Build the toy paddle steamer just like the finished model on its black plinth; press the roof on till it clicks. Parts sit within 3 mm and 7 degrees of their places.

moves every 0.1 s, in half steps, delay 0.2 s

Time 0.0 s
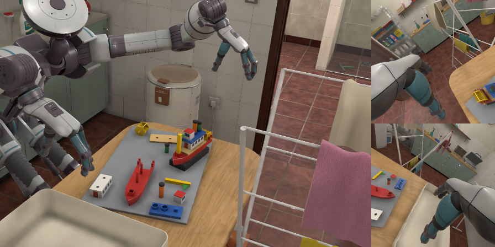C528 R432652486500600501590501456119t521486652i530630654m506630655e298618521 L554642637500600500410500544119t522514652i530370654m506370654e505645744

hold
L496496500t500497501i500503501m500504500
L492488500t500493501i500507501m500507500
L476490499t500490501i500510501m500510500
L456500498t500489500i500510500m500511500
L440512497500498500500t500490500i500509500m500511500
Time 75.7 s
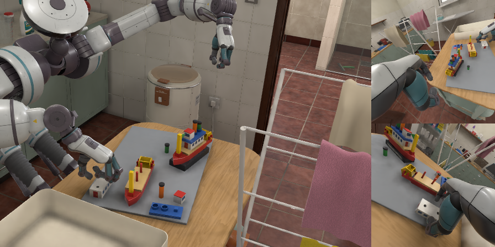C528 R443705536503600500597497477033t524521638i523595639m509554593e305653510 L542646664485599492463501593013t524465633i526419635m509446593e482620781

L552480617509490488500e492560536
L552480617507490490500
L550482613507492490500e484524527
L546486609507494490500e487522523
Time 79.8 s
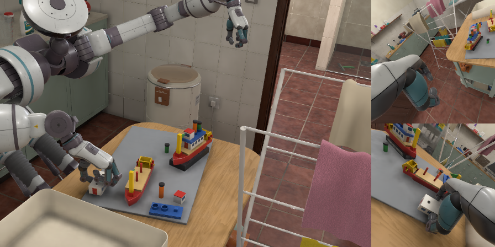C528 R443709536502600500597498477021t524529633i526586635m509554587e305653510 L564641714501600500451500587013t524465633i526419635m509446593e476639799

R556422531500496500500
R572424538498494500500m500500496
R582432541498494500500
R588442543500494498500
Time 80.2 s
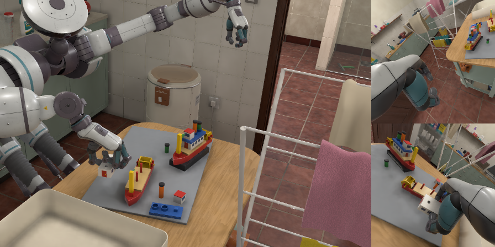C528 R452693541502600500598498478021t524529633i526586635m509554582e314645509 L564641714501600500451500587013t524465633i526419635m509446593e476639799

R588460537m500501498
R565506514500496498500
R538546492e534510496
R513552481500498498500
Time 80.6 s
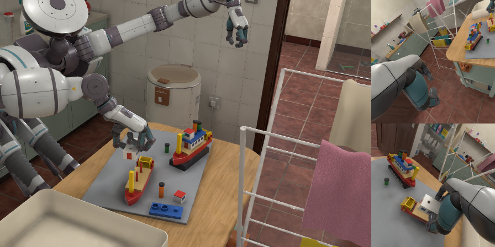C528 R468683549502600500598498482021t524529633i526586635m509555579e334628509 L564641714501600500451500587013t524465633i526419635m509446593e476639799

R499536480
R497518488
R498508496
hold
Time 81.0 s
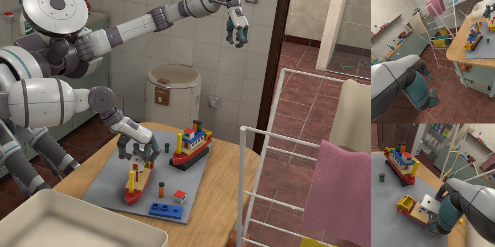C528 R473692546502600500599498483021t524529633i526586635m509555578e339630508 L564641714501600500451500587013t524465633i526419635m509446593e476639799

hold
hold
hold
hold
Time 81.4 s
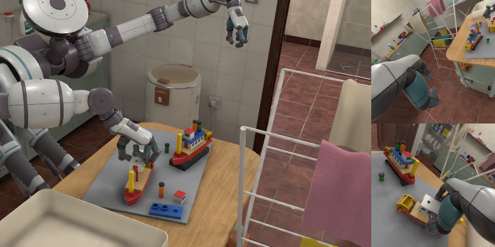C528 R473693546503600500599497483021t524529633i526586635m509555578e338631508 L564641714501600500451500587013t524465633i526419635m509446593e476639799

hold
R502502500
R502504496502502502500
R502506494
R502508496500502500500
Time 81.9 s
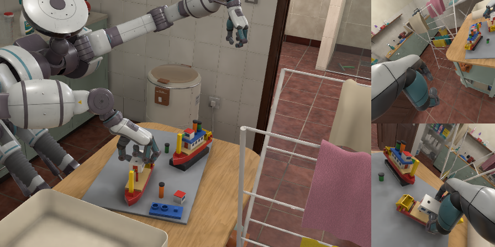C528 R473693546503600500599497483021t524529633i526586635m509555578e338631508 L564641714501600500451500587013t524465633i526419635m509446593e476639799

R500510500
R500512500
R500512500
R500510500
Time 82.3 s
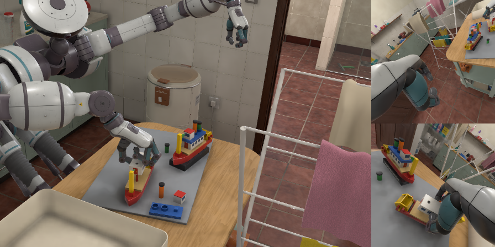C528 R474695545502600500598498482021t524529633i526586635m509555578e339631508 L564641714501600500451500587013t524465633i526419635m509446593e476639799

R500510500
R500510500
R500510500
R500510500
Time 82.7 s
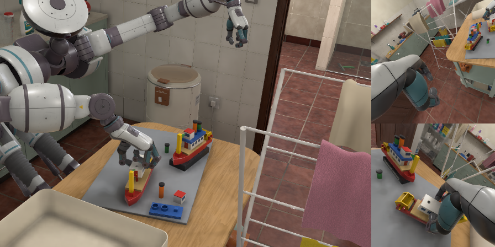C528 R474697545502600500598498482021t524529633i526586635m509555578e339632508 L564641714501600500451500587013t524465633i526419635m509446593e476639799

R500512500
R500512502
R500510502
R500510500
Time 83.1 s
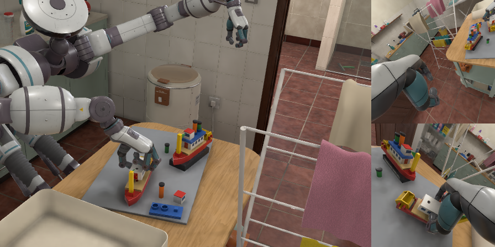C528 R474700545502600500598498482021t524529633i526586635m509555578e339632508 L564641714501600500451500587013t524465633i526419635m509446593e476639799

R500510500
R500512500
R500512500
R500512500
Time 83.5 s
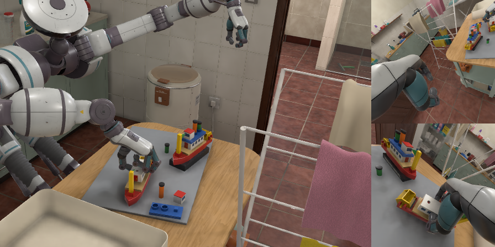C528 R474702545502600500598498482021t524529633i526586635m509555578e340633508 L564641714501600500451500587013t524465633i526419635m509446593e476639799

R500508500
R500506500
R500504500
hold
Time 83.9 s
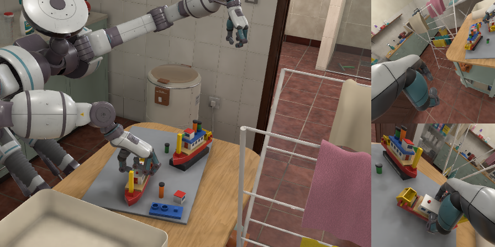C528 R474704545502600500598498482021t524529633i526586635m509555578e340633507 L564641714501600500451500587013t524465633i526419635m509446593e476639799

hold
Rt500505499i500494499
R500502500t500500501i500499500
R500500500t500499500i500501500
hold
R500500500t500499499i500500499
R500496500t500498500i500501500
R500486500t500494501i500505500m500500501
R500472498t500494502i499506501m500499507
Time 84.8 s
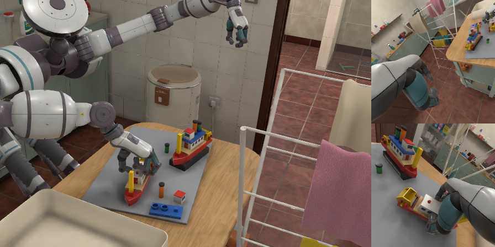C528 R474704545502600500598498482023t524528633i525588635m509555578e340633507 L564641714501600500451500587013t524465633i526419635m509446593e476639799

R504448492t500497501i499504501m500498509e496492502
R511424485m500498509
R524418469t500501499m500500507
R534426458m500501505
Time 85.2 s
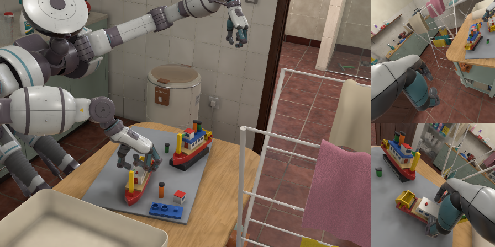C528 R474700545502600500598498482031t524522635i525593636m509554583e339632508 L564641714501600500451500587013t524465633i526419635m509446593e476639799

R532452460
R524478473m500501502
R511494487
hold
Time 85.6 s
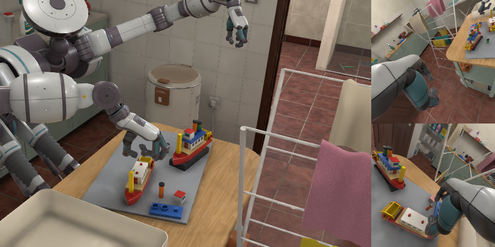C528 R480683537502600501598498482031t524523634i524594636m509554592e342627509 L564641714501600500451500587013t524465633i526419635m509446593e476639799

hold
R500500500
hold
Rt500498504i499504506m500500505
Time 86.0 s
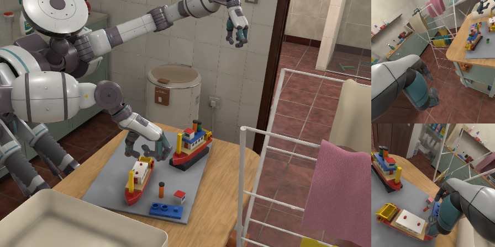C528 R481682535502600501598498482031t524523634i524594636m509555593e343626509 L564641714501600500451500587013t524465633i526419635m509446593e476639799

Rt500489514i500515515m498506527
Rt502475518i502528516m497534552
Rt501468513i504526510m498565552
Rt498476504i502514503m501560531
Rt496488499i504504500m499537507
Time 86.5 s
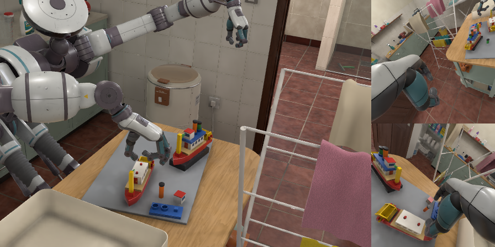C528 R481682535502600500598498482056t525511648i525613652m507561624e343626509 L564641714501600500451500587013t524465633i526419635m509446593e476639799

Rt497496499i503503499m499519500
hold
hold
hold
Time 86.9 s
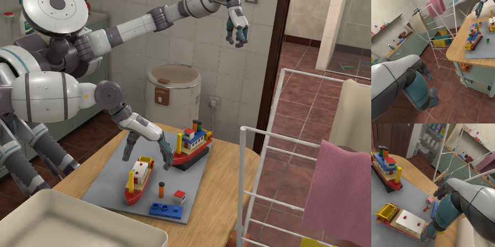C528 R481682535502600500598498482116t522487652i529625655m507622654e343626509 L564641714501600500451500587013t524465633i526419635m509446593e476639799

R504486492t500502500i500501499m500498500
R513472483t500501500i500502499m500499500
R532468460t500507502i500498500m500496500e526492503
R552478437500498500500t500502501i500504499e542494504
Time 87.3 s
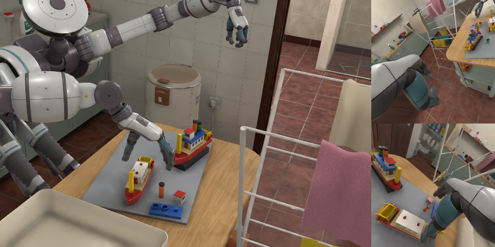C528 R482681535502600500598498482119t522487652i530624655m505630654e343626509 L564641714501600500451500587013t524465633i526419635m509446593e476639799

R562504423m500498500e550502503
R560532423498498500500
R543568444
R526594467
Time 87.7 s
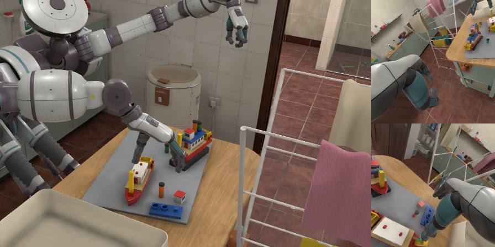C528 R491677523502600501599498483115t522490653i529624655m506626654e351625510 L564641714501600500451500587013t524465633i526419635m509446593e476639799

R511598485
R502588494498498498500
R500564500e504524494
R500540502e502518496
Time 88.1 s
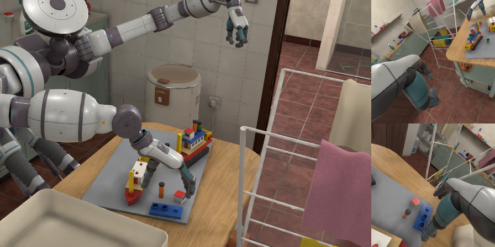C528 R498694514501600500599499484116t522490653i530626655m506626654e358629510 L564641714501600500451500587013t524465633i526419635m509446593e476639799

R500520502e502510498
R498510500e498506498
hold
hold
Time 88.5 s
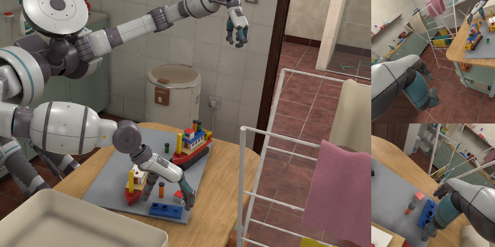C528 R498704514502600500599498485116t522490653i530626655m506626654e358633509 L564641714500600500451500587013t524465633i526419635m509446593e476639798

R500502500
hold
hold
hold
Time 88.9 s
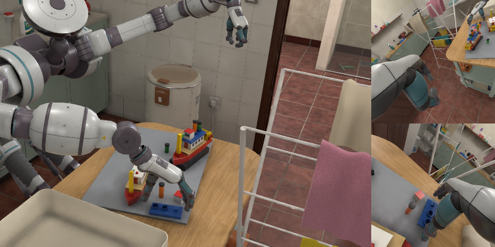C528 R498705514502600500599498485116t522490653i530626655m506626654e358633509 L564641714501600500451500587013t524465633i526419635m509446593e476639799

hold
R502502500502502502500
R504506500504502502500
R502510500
R500510498
R500510500
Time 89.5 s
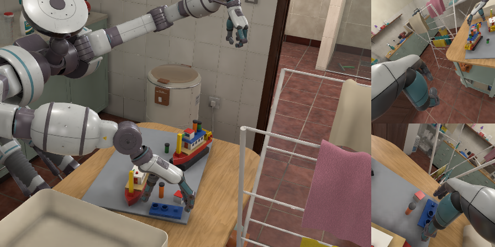C528 R498705514501600501599499484116t522490653i530626655m506626654e359633509 L564641714501600500451500587013t524465633i526419635m509446593e476639799

R500510500
R500512500
R500512500
R500512500
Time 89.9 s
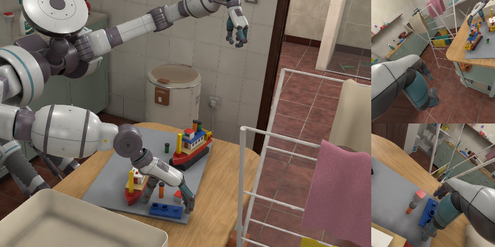C528 R498707514501600501599499484116t522490653i530626655m506626654e359634509 L564641714501600500451500587013t524465633i526419635m509446593e476639799

R500510500
R500508500
R500508500
R500506500
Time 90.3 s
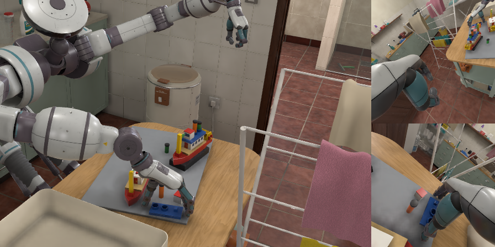C528 R498710514501600501599499484116t522490653i530626655m506626654e359635508 L564641714501600500451500587013t524465633i526419635m509446593e476639799

R500506500
R500500500
hold
hold
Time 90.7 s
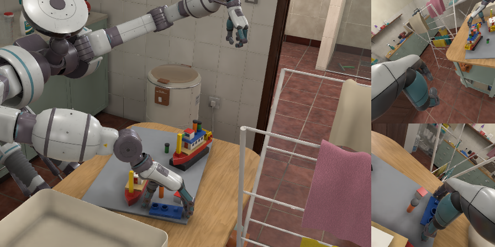C528 R498711514501600501599499484116t522490653i530626655m506626654e360635508 L564641714501600500451500587013t524465633i526419635m509446593e476639799

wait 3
Rt500502500m500497500
Rt500505500i500497500m500495500
R500502500t500505500m500495500
Rt500505500i500497499m500494500
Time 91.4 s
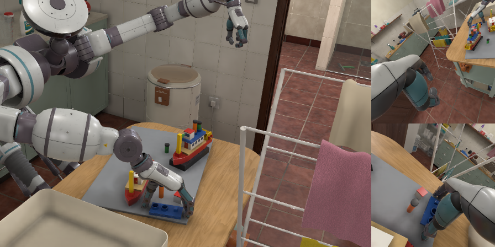C528 R498711514501600501599499484114t522491653i529626655m506625654e360635508 L564641714501600500451500587013t524465633i526419635m509446593e476639799

Rt500506500i500497499m500494500
R500502500t500506500i500496500
Rt500506500i500494500m500494500
Rt500507500i500494500m500494500
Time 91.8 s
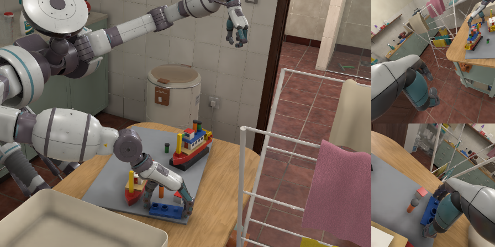C528 R498711514501600501599499484102t522497653i529620654m506619654e360635508 L564641714501600500451500587013t524465633i526419635m509446593e476639799

Rt500502500i500495500m500499500
Rt500508501i500497501m500498501
Rt500517501i500493501m500496500
Rt501525501i500487501m500493500
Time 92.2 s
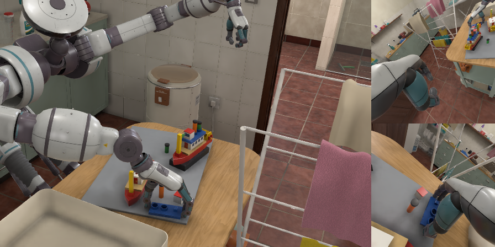C528 R498711514501600501599499484097t522499653i529616654m506616654e360635508 L564641714501600500451500587013t524465633i526419635m509446593e476639799

Rt501525501i500486501m500492500
Rt501525500i500485501m500491500
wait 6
R502500500
R502490500
R502474500500502500500
R500448500500506500500
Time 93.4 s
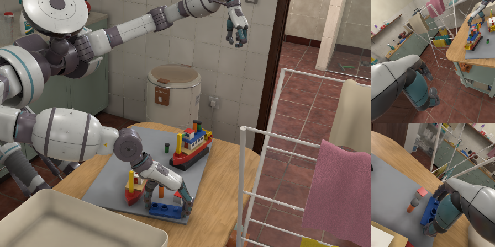C528 R498710514501600501599499484094t522501653i530616655m506616654e360635508 L564641714501600500451500587013t524465633i526419635m509446593e476639799

R500424504500510500500
R501404514498516500500
R506402530498522500500e503452514
R515426563500526500500e521454517
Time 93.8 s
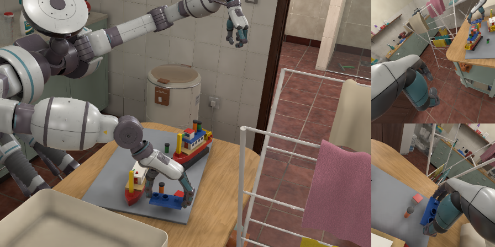C528 R498701514501600502598499480094t522502653i530616655m506616654e359631509 L564641714500600500451500587013t524465633i526419635m509446593e476639799

R521464589500528500500e539454522
R524504606498528500500e555460525
R524534608498528500500e565472526
R522554601500526500500
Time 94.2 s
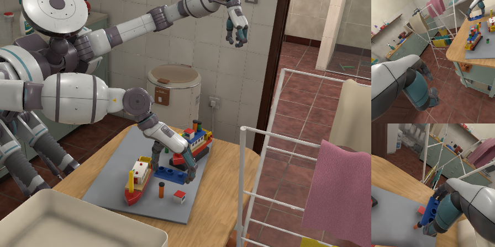C528 R502685529502600501591498459094t522502653i530616655m505616654e363621513 L564641714501600500451500587013t524465633i526419635m509446593e476639799

R519564591500526500500
R516570573500522500500
R511572553500516500500
R505556526500508500500
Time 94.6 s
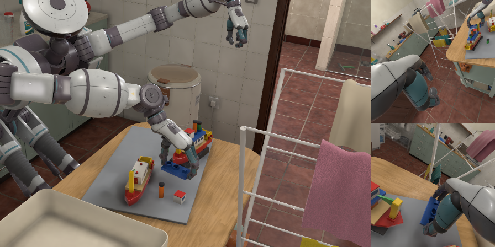C528 R506697550502600500582498442094t522502653i530616655m505616654e378616519 L564641714501600500451500587013t524465633i526419635m509446593e476639799

R502536508500504500500
R498520500
hold
R500500500
